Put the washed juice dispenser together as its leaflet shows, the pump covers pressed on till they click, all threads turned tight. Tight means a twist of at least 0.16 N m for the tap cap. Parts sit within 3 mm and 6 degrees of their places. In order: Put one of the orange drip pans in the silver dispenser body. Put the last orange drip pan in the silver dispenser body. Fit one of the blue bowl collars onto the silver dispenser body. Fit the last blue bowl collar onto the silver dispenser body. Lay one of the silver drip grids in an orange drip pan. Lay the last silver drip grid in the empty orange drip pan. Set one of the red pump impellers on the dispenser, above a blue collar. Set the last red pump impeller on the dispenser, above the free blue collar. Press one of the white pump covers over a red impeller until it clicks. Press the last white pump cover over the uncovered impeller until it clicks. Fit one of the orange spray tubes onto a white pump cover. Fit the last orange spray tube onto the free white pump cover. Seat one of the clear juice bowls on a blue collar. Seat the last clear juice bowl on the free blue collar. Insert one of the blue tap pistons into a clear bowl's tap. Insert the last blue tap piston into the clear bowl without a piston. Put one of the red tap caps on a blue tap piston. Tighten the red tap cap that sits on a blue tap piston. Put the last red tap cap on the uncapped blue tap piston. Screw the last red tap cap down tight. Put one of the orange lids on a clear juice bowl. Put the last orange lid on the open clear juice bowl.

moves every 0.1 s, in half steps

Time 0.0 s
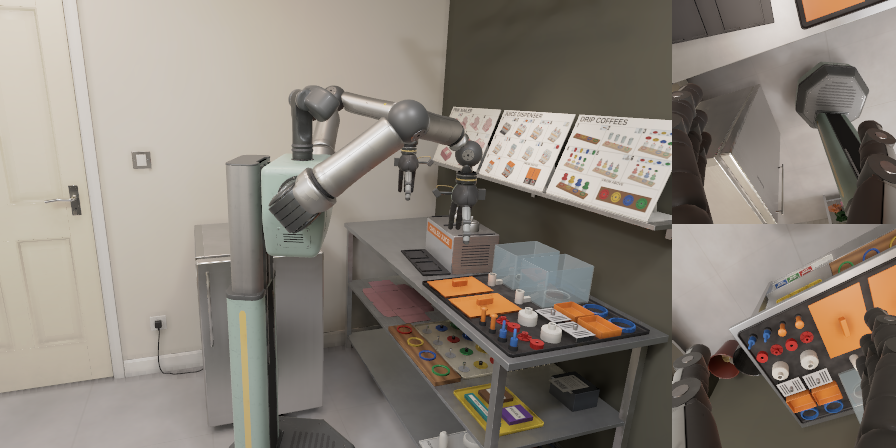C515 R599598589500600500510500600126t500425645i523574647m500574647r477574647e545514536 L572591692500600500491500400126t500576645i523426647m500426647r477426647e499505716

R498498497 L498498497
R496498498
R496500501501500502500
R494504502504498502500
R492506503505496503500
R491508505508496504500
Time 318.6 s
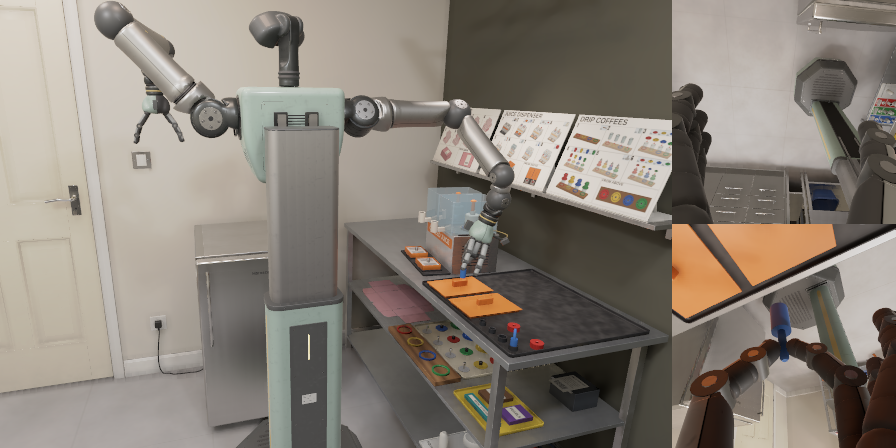C515 R614635624464593502492500400003t500488645i523579644m500509647r477582644e606516664 L346540670500600500595501530126t500576645i523426647m500426647r477426647e351453594

R474466574500538500500t500505498i500504498r500501499
R474468574498536501500r500502499e488436514
R473466575498538501500e486436514
R473466572500538500500
R473466572500538500500
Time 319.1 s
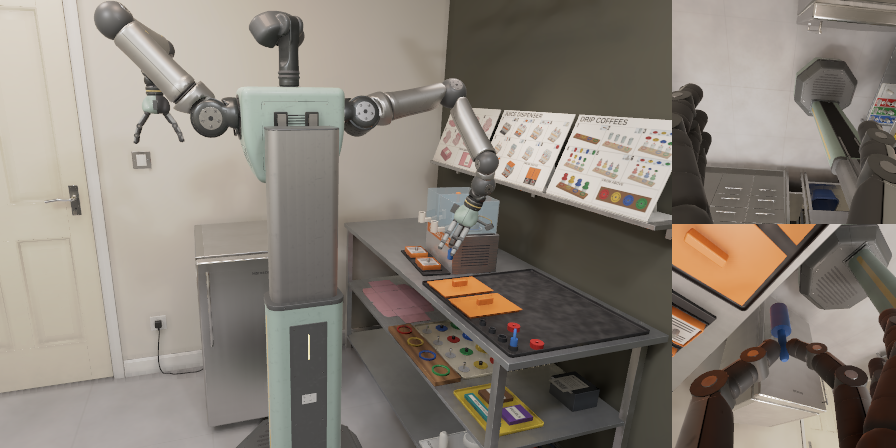C515 R607625647467593516454499411003t500488645i523583643m500509647r477583643e602499670 L346540670500600500595500530126t500576645i523426647m500426647r477426647e351453594

R473466575501536502500
R473466575501536502500
R473468575500538500500
R474468574498538501500i500501499r500501499
R476468575501536502500
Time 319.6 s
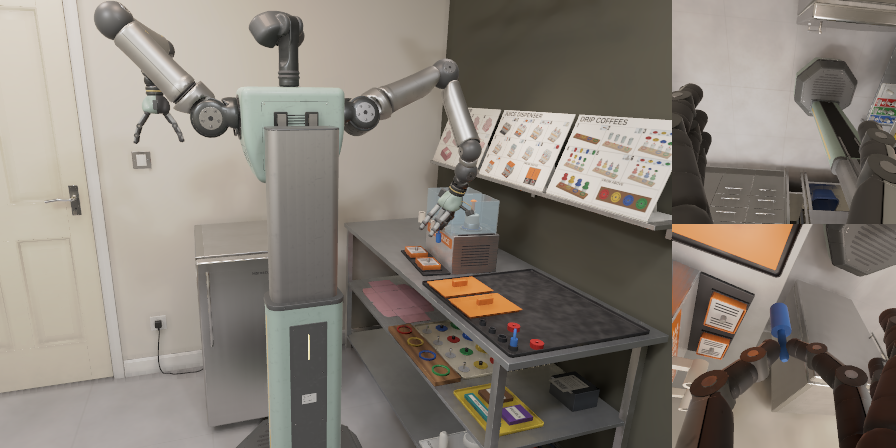C515 R600616669474593526426498433003t500488645i523583642m500509647r477583642e595483672 L346540670500600500595500530126t500576645i523426647m500426647r477426647e351453594

R478470576501536502500i500501500m500491496
R480472577500538500500m500492497
R483476578500538500500
R487478580498536501500
R488478581498536501500t500506498i500499501m500490496r500499501
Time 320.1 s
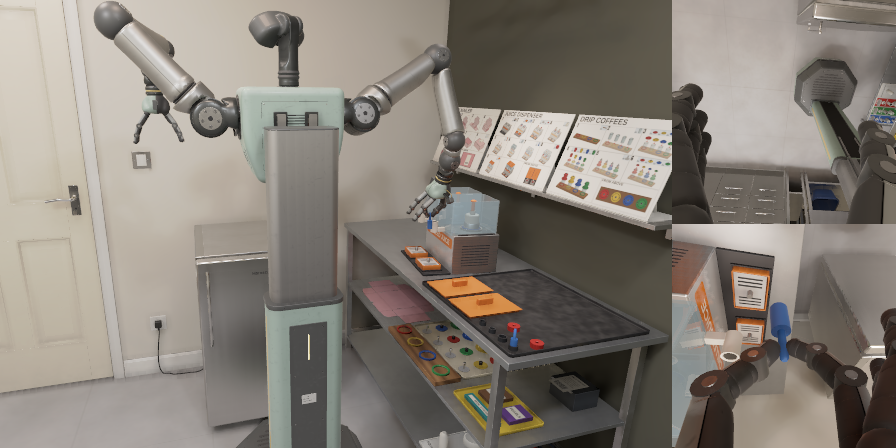C515 R595610692485593533407498463003t500488645i523584642m500509647r477584642e588471673 L346540670500600500595500530126t500576645i523426647m500426647r477426647e351453594

R490480584500538500500m500491496
R492484583500538500500i500499500e477480513
R496486582500538500500t500505498i500500499m500492496r500499501
R500488584500538500500i500501499m500491496
R503490584500538500500i500500499
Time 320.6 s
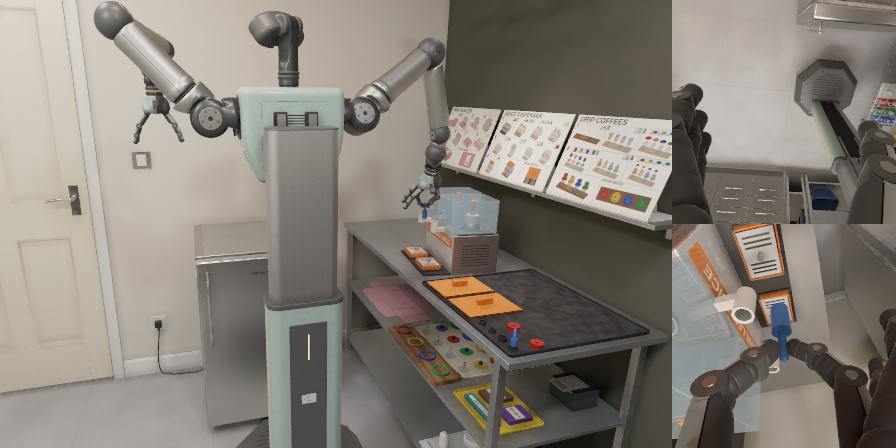C515 R594606715497593537400498498003t500488645i523584642m500509647r477583643e583466675 L346540670500600500595500530126t500576645i523426647m500426647r477426647e351453594

R505492583500538500500t500506498i500498501m500490496r500499500
R506494585500538500500t500505498i500498501m500492497e490508529
R509496585500538500500e489514534
R510498587500538500500i500501500r500501499e493520533
R510498584500538500500t500506498i500501500m500490496e496524534
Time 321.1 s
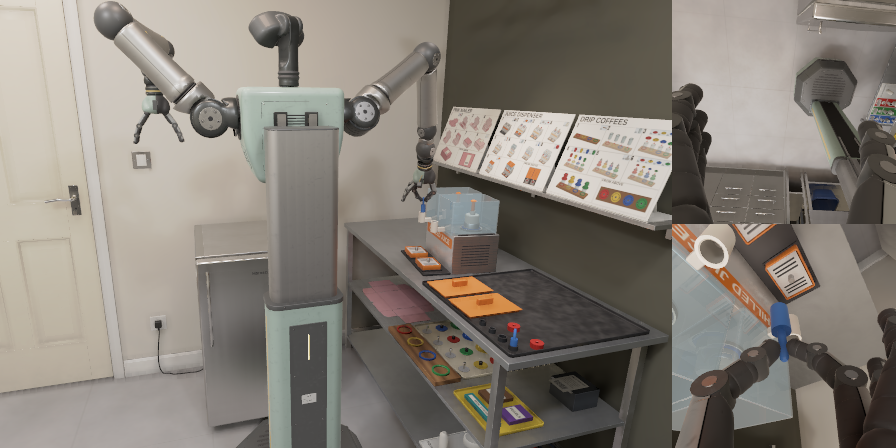C515 R597606740510593535406498534003t500488645i523583643m500509647r477582643e580468682 L346540670500600500595500530126t500576645i523426647m500426647r477426647e351453594

R512496583500538500500t500505498m500492496r500501500e495526535
R510498574500534500500e493528536
R507498561500528500500e492526535
R504498540500518500500i500501499m500492497
R503498523500510500500r500500499
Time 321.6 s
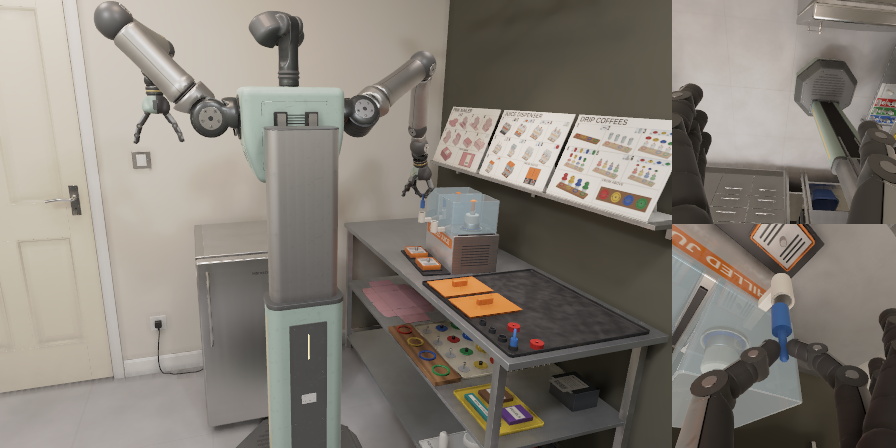C515 R599606757518593531418497557003t500488645i523583643m500509646r477583643e579475691 L346540670500600500595500530126t500576645i523426647m500426647r477426647e351453593

hold
R500496497502502499500
R500496497
hold
R499502498501500502500
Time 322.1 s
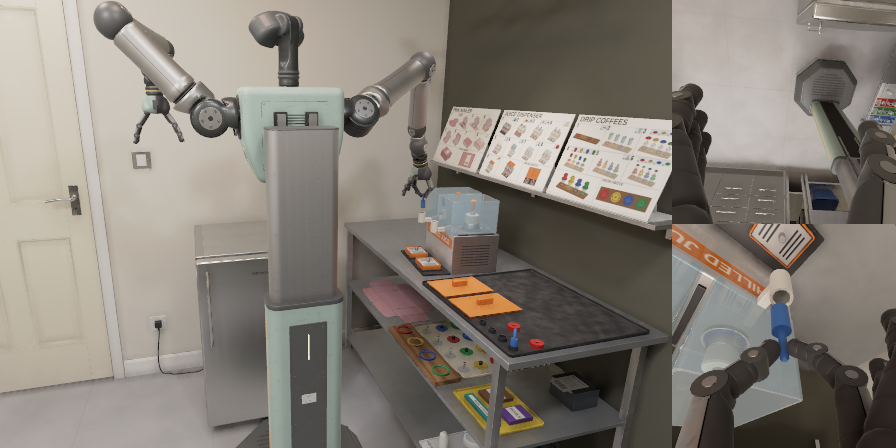C515 R599605757519593531419497558003t500488645i523584642m500509647r477583642e579475691 L346540670500600500595500530126t500576645i523426647m500426647r477426647e351453593

R499508498504500502500
R499512498504500502500
R498514497504500502500
R498510497
R499504496
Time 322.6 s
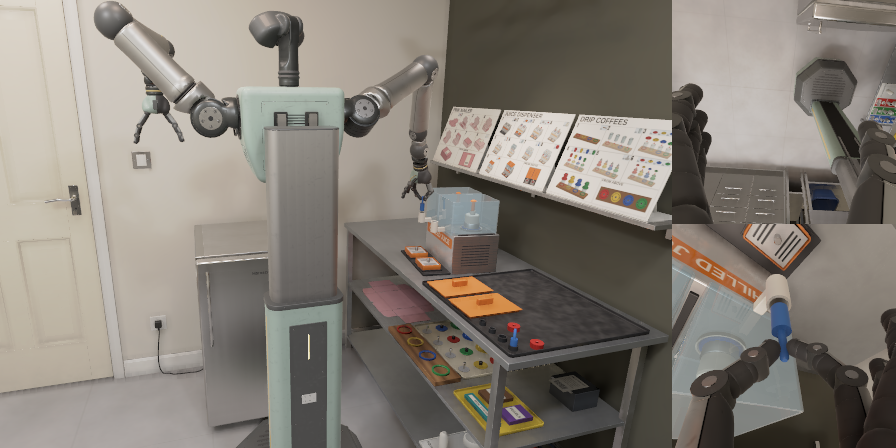C515 R599609757518592534419494558003t500488645i523584642m500509647r477584642e581478691 L346540670500600500595500530126t500576645i523426647m500426647r477426647e351453593

hold
hold
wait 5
R500500497
R500504497
R499508496
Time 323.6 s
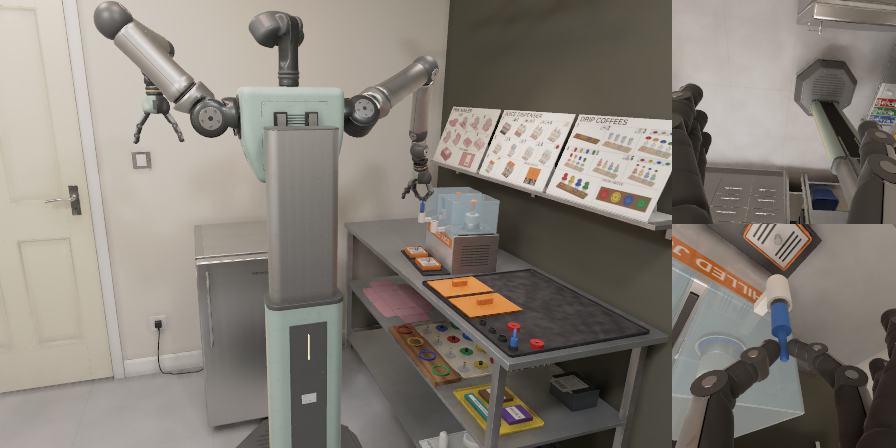C515 R599610757518592534419495558003t500488645i523584642m500509647r477584642e581479691 L346540670500600500595500530126t500576645i523426647m500426647r477426647e351453594

R499510496
R499510498
R499508498
R499508496
R499508496
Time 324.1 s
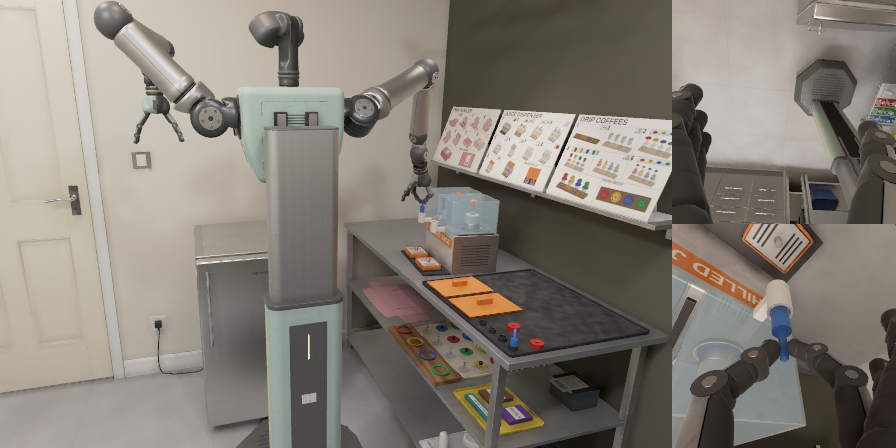C515 R599613757518592534419495558003t500488645i523584642m500509647r477584642e582481692 L346540670500600500595500530126t500576645i523426647m500426647r477426647e351453593

R500508497
R499510498e496510511
R499510498
R500508497
R500508497
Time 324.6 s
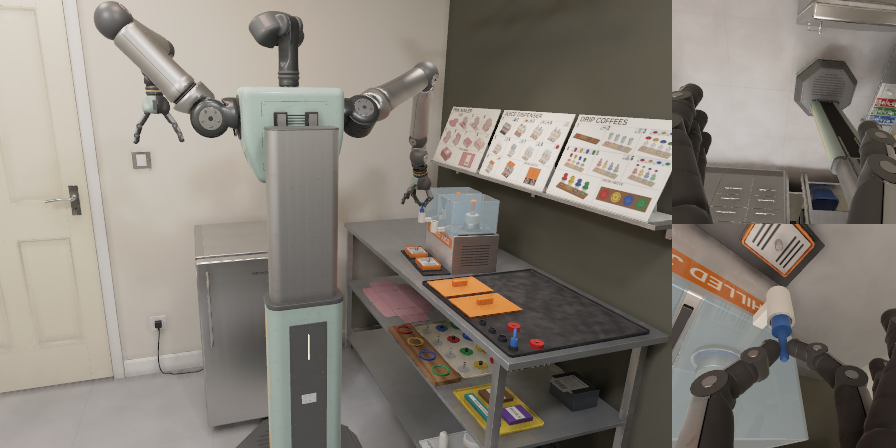C515 R599616757518592534419495558003t500488645i523584642m500509647r477584642e582484693 L346540670500600500595500530126t500576645i523426647m500426647r477426647e351453593

R499508496
R499508496
R499508498
R499510498
R500510497
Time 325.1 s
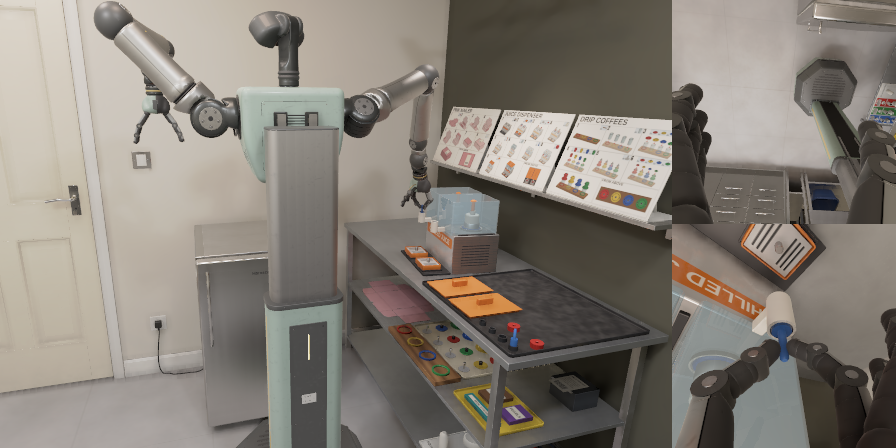C515 R599619757518592534419494558003t500488645i523584642m500509647r477584642e583486694 L346540670500600500595500530126t500576645i523426647m500426647r477426647e351453593

R500510497
hold
R498500497
hold
hold
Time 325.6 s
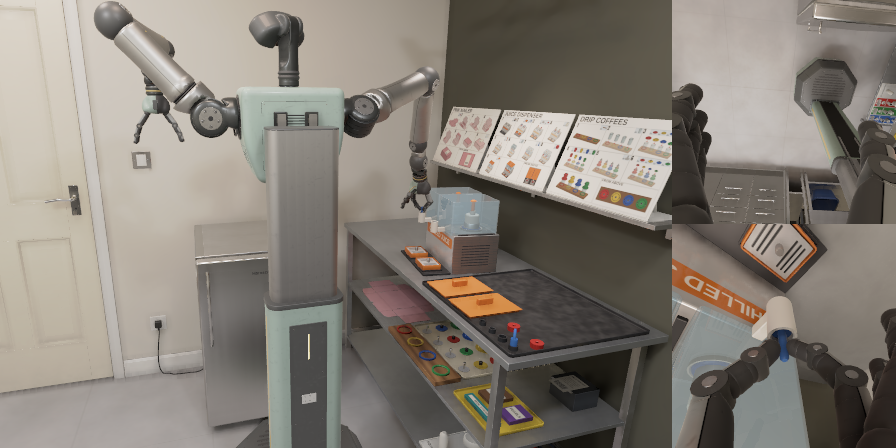C515 R599621757518592534419495558003t500488645i523584642m500509647r477584642e583488694 L346540670500600500595500530126t500576645i523426647m500426647r477426647e351453593

R500498497r500501500
Rt500502499m500496498
Rt500499500m500501500r500499500
Rr500499500
Rt500499500m500501500
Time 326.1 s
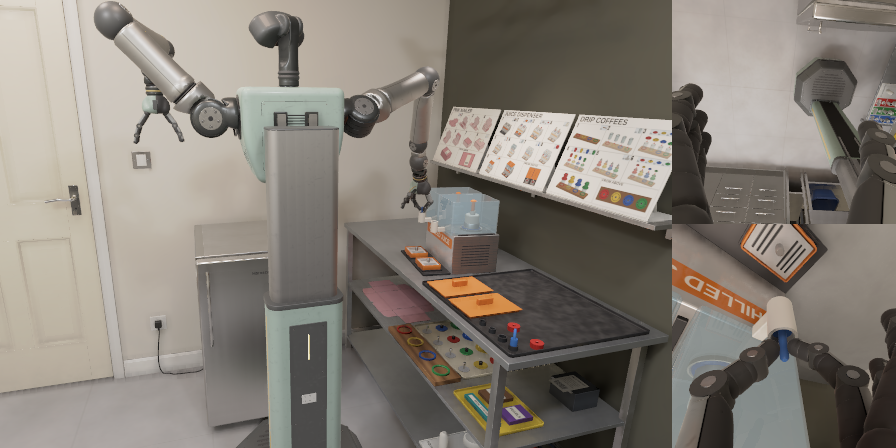C515 R599621757518592534419495558005t500487645i523584642m500510647r477584642e583488694 L346540670500600500595500530126t500576645i523426647m500426647r477426647e351453593

Rt500499500
Rt500498500m500501500
Rt500495500i500502499m500505500r500503499
Rt500493500i500510494m500508500r500509495
Ri500514491r500510494
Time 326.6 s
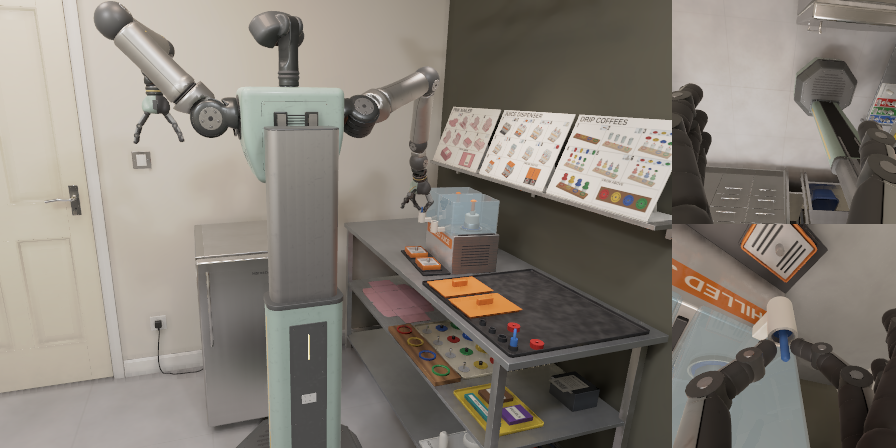C515 R599621757518592534419495558013t500483645i523586641m500515647r477586640e583488694 L346540670500600500595500530126t500576645i523426647m500426647r477426647e351453593

Ri500514490r500511493
Ri500510493r500509494
Ri500506495r500507495
Rr500506495
hold
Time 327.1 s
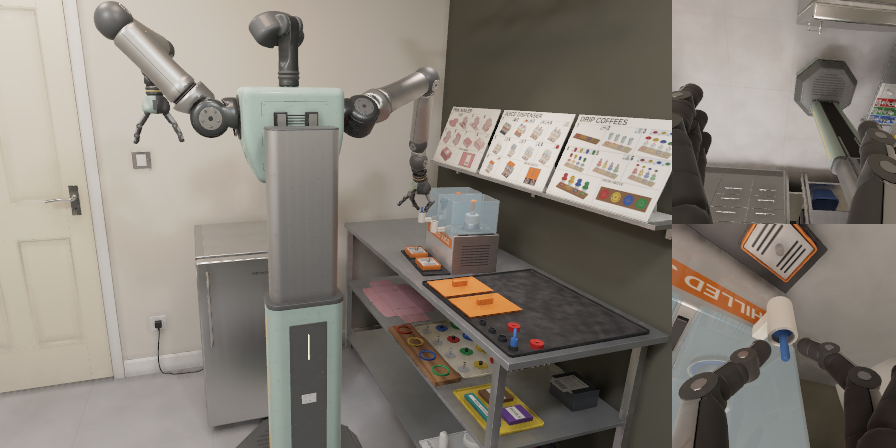C515 R599621757518592534419495558022t500480645i523601630m500519647r477599632e583488694 L346540670500600500595500530126t500576645i523426647m500426647r477426647e351453593

Ri500501499r500503497
Ri500501499
hold
R500488497
R500474497
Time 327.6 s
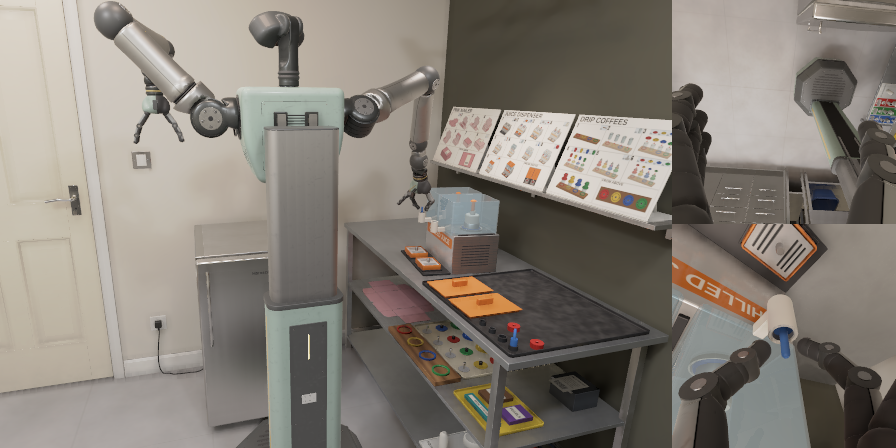C515 R599620757518592534419495558022t500479645i523602629m500519647r477602629e583487694 L346540670500600500595500530126t500576645i523426647m500426647r477426647e351453593

R497466487501504502500
R498466471500506503500e493468488
R498474446498510504500
R498486417497518505500
R500494398498524507500e509470463
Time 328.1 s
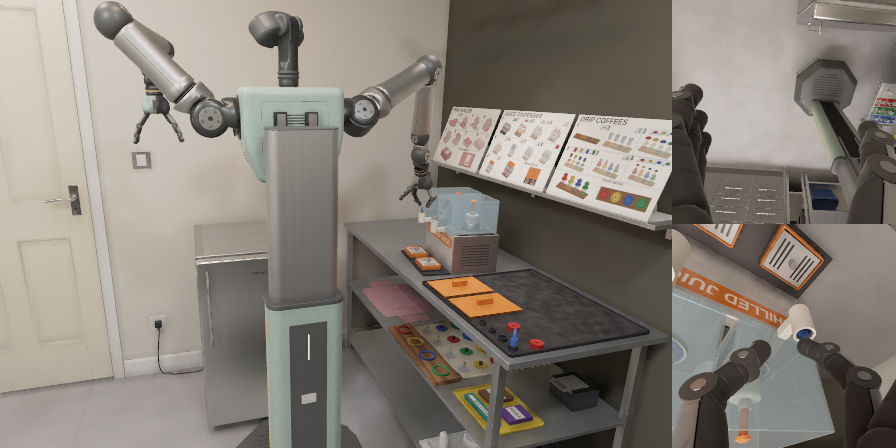C515 R599613743518594531426492566022t500479645i523602629m500519647r477602629e584478688 L346540670500600500595500530126t500576645i523426647m500426647r477426647e351453593

R505500391498526507500e507474467
R508506391496526508500e508480468
R512508393496526508500e510486471
R517514392496528508500e510490474
R518516397496526508500e511498478
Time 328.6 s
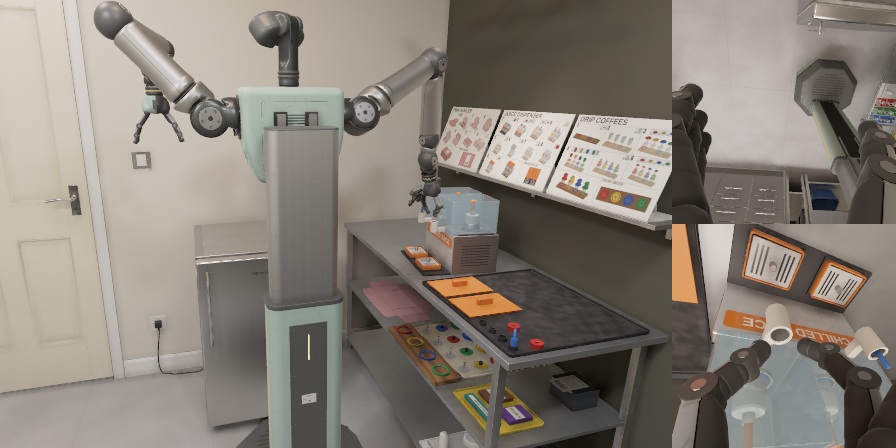C515 R602616714518596524446489583022t500479645i523602629m500519647r477602629e586473679 L346540670500600500595500530126t500576645i523426647m500426647r477426647e351453594

R519520395496526508500e512502480
R520520397498526507500e515508483
R522522396497528505500e516510485
R524522395497528505500e517516486
R524522399497526505500e518520488
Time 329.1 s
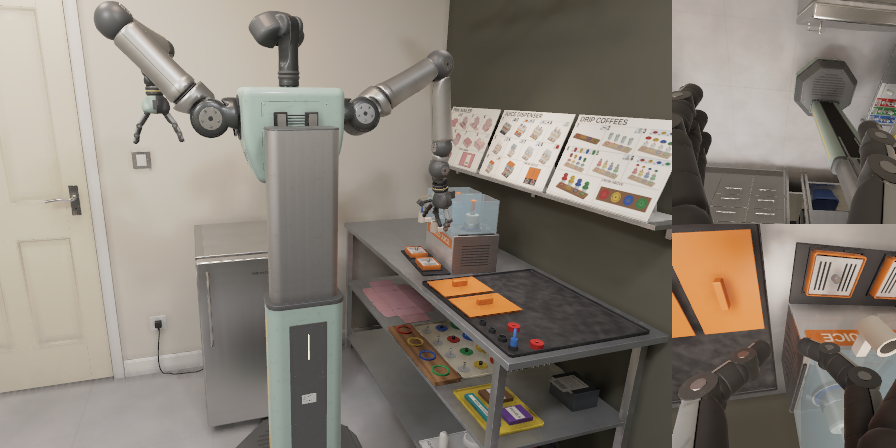C515 R608622686517597517469489594022t500479645i523602629m500519647r477602629e590475674 L346540670500600500595500530126t500576645i523426647m500426647r477426647e351453594

R524522399495526504500e520524489
R525524396495528504500e521530491
R525524396497528502500
R523524397497528502500
R522524396497526502500
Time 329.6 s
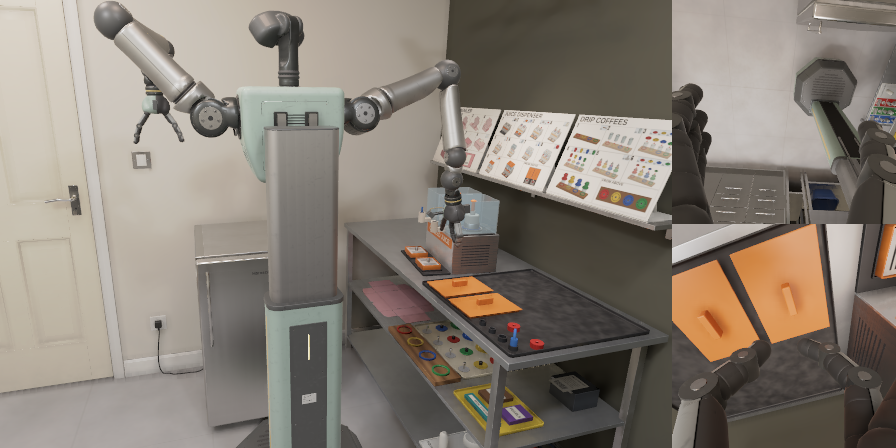C515 R615629658517598509495492600022t500479645i523602629m500519647r477602629e596484671 L346540670500600500595500530126t500576645i523426647m500426647r477426647e351453594

R523524397497526502500
R523524397497528502500
R523524397497528502500
R522524396496528501500
R522524396496528501500
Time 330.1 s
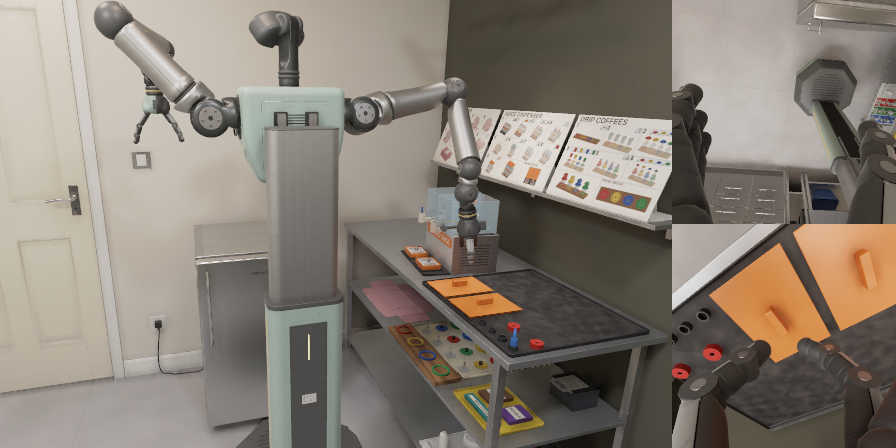C515 R621635633516599502518495598022t500479645i523602629m500519647r477602629e602498667 L346540670500600500595500530126t500576645i523426647m500426647r477426647e351453594

R522524396497526500500
R520526397497526500500
R519526398496528498500
R519526398496528498500
R519528398496526498500
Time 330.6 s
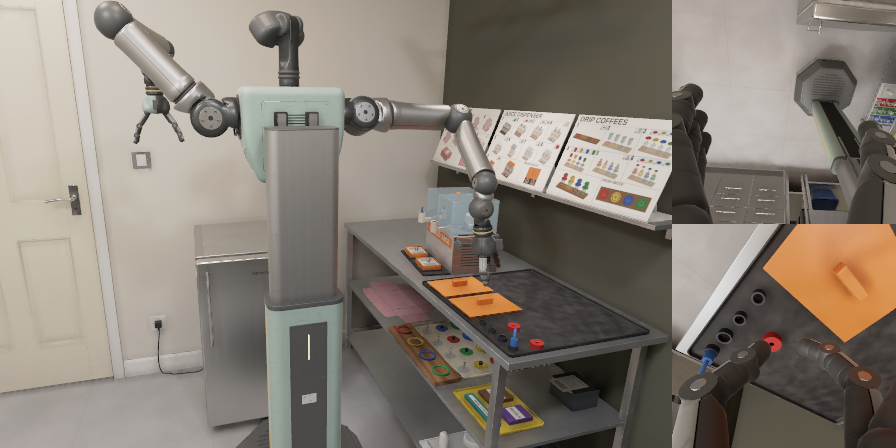C515 R627643602515599494545499589022t500479645i523602629m500519647r477602629e606519662 L346540670500600500595500530126t500576645i523426647m500426647r477426647e351453594

R519528398496526498500
R518528397496528498500
R518528397498526497500e496572440
R517528399496524495500e494562431
R517526399496518495500e492552425
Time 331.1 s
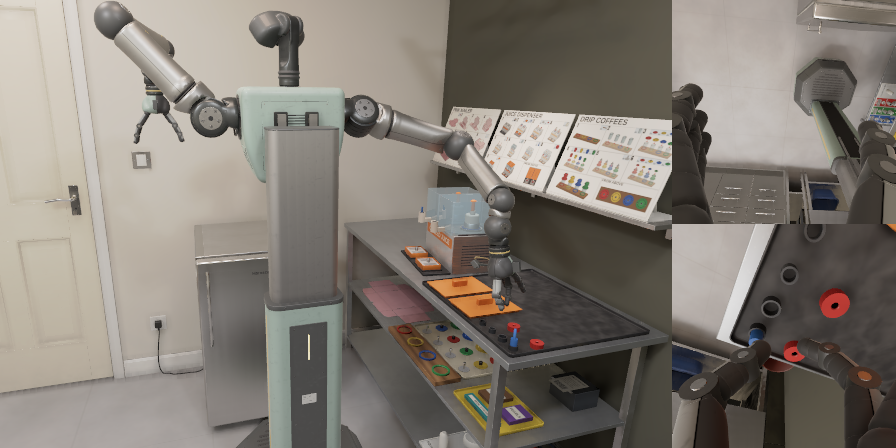C515 R633652574515598487565500576022t500479645i523602629m500519647r477602629e606541647 L346540670500600500595500530126t500576645i523426647m500426647r477426647e351453594

R514526412499510498500
R511518427
R507514448499502498500
R503506472
hold
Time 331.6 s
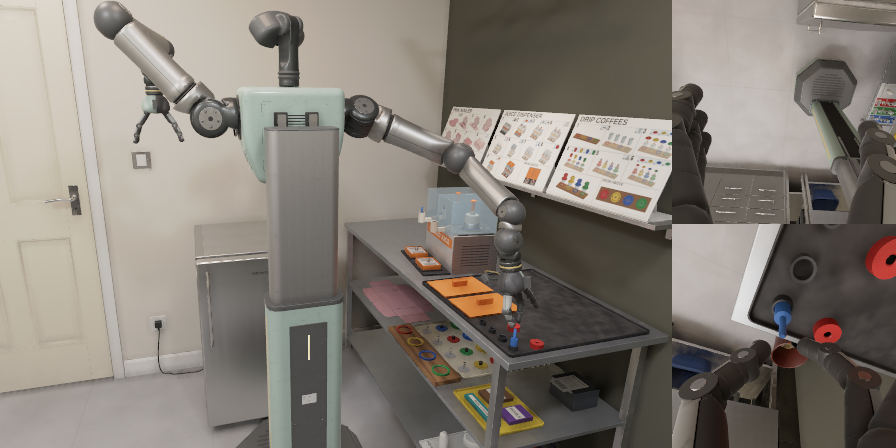C515 R635656560515598486568500573022t500479645i523602629m500519647r477602629e603549631 L346540669500600500595500530126t500576645i523426647m500426647r477426647e351453594

R500498500
hold
hold
hold
hold
R498502501
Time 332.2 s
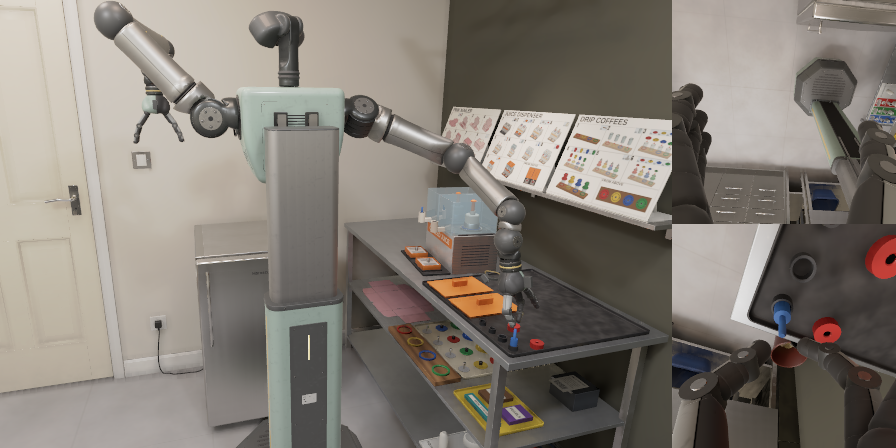C515 R635656560515598485568500573022t500479645i523602629m500519647r477602629e603549631 L346540669500600500595500530126t500576645i523426647m500426647r477426647e351453594

hold
hold
R500500500
R500514497
R502530496
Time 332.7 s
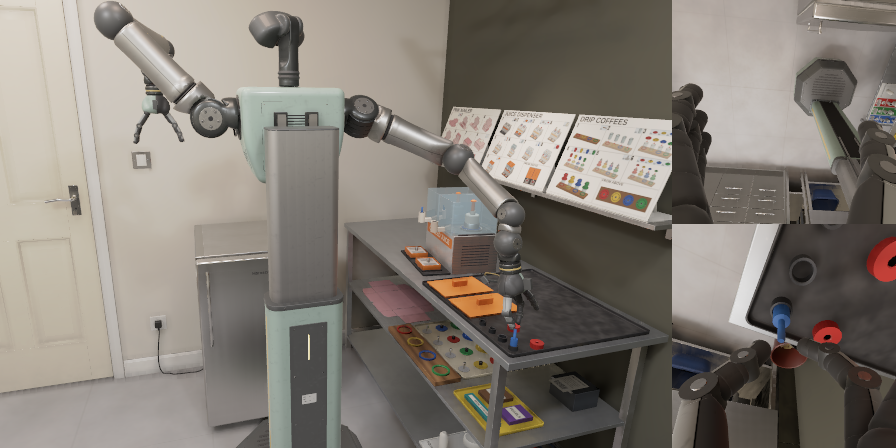C515 R635657560515598486568500573022t500479645i523602629m500519647r477602629e602550631 L346540669500600500595500530126t500576645i523426647m500426647r477426647e351453594

R502534493
R503528495
R500516497
hold
hold
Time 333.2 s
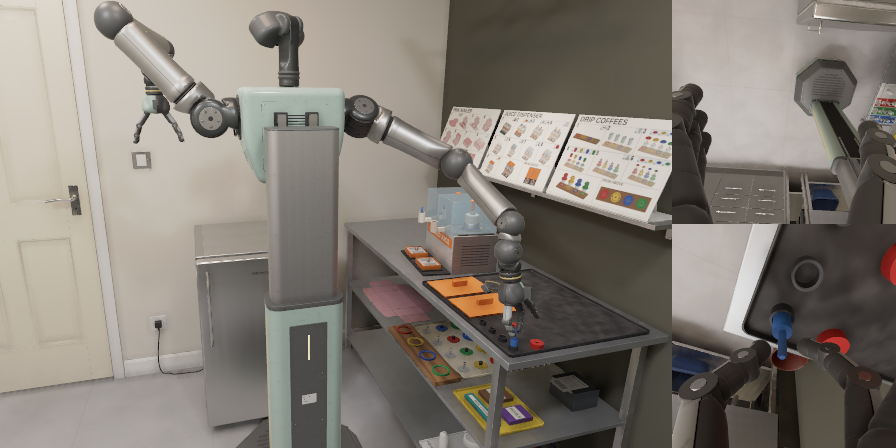C515 R636664559515598486568500573022t500479645i523602629m500519647r477602629e600553628 L346540669500600500595500530126t500576645i523426647m500426647r477426647e351453594

R500498500
Rt500502500m500497500
Rt500506500m500494500
hold
Rt500505500m500494500
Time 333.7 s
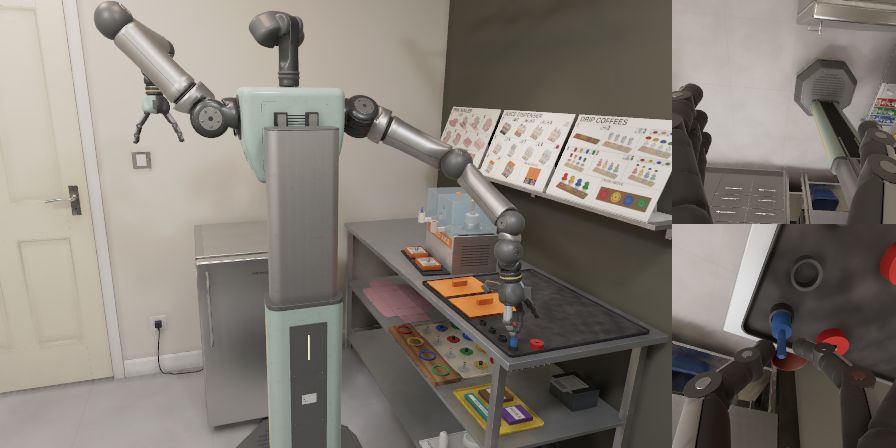C515 R636663559515598486568500573013t500484645i523602629m500514647r477602629e600553628 L346540669500600500595500530126t500576645i523426647m500426647r477426647e351453594

Rt500506500m500494500
Rt500505500m500494500
Rt500505500m500494500
Rt500501499m500498499
Rt500505498i500498502m500492496r500500501
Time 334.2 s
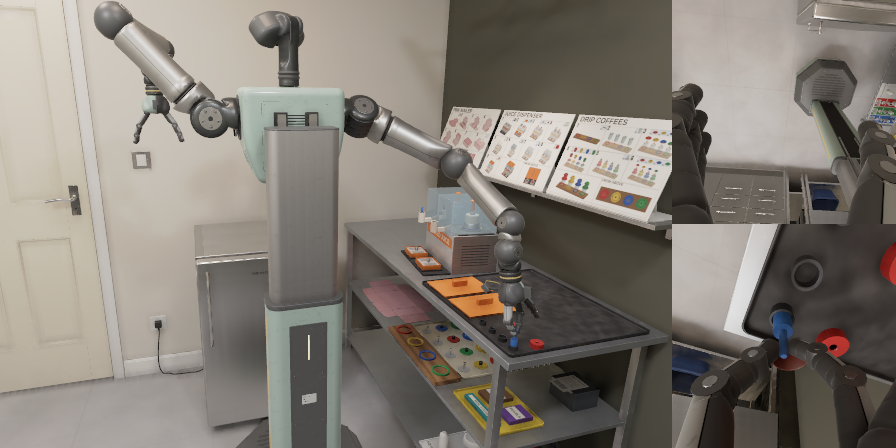C515 R636663559515598485568500573005t500487645i523602629m500510648r477602629e600553628 L346540669500600500595500530126t500576645i523426647m500426647r477426647e351453594

Rt500508496i500495504m500486493r500497503
Rt500511495i500494505m500483492r500494505
Ri500494505r500494505
Ri500494505r500494505
Ri500493505r500494505
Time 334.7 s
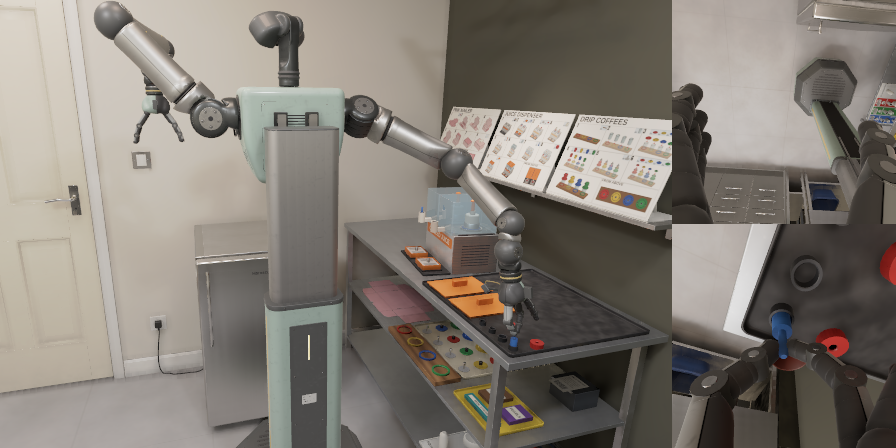C515 R636663559515598486568500573002t500489645i523595635m500509646r477596634e600553628 L346540669500600500595500530126t500576645i523426647m500426647r477426647e351453594

Ri500493505r500493505
R499496498i500493504r500493505
R499484498502498499500i500493504r500493504
R498470504i500493504r500493504
R491466520500496500500i500493504r500493504
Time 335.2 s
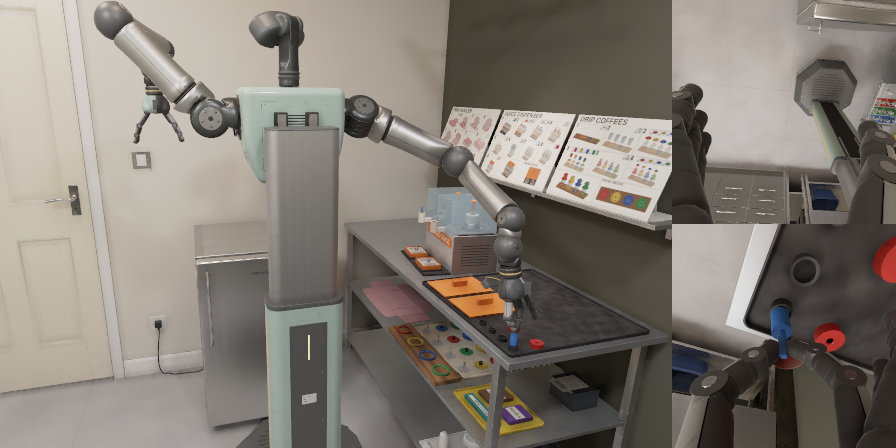C515 R636660559516598486567499574002t500489645i523586641m500509646r477587641e601551629 L347540669500600500595500530126t500576645i523426647m500426647r477426647e351453594

R480468542500494500500i500493504r500493504
R469468568500488500500
R464468587501484502500
R463466598501482502500
R465464597500482500500
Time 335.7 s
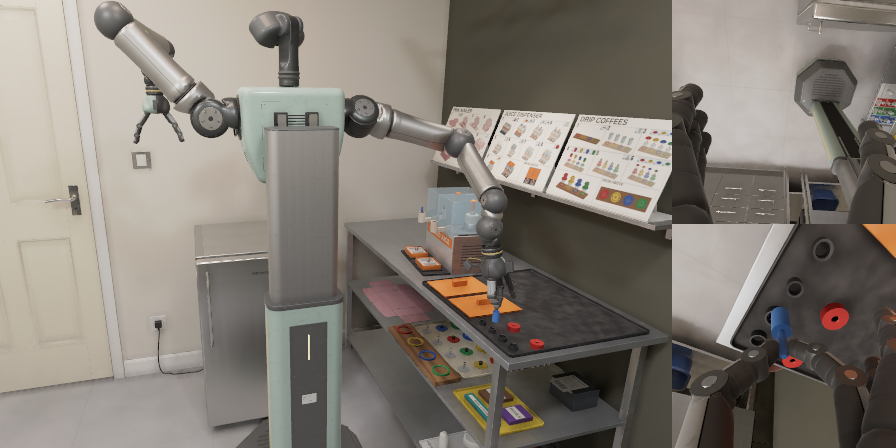C515 R627650581518598489557499582002t500489644i523579645m500509646r477580644e606539647 L346540670500600500595500530126t500576645i523426647m500426647r477426647e351453594

R466464596501482502500
R469464596501482502500
R472464596501482502500
R472462596501482502500
R475462597501482502500
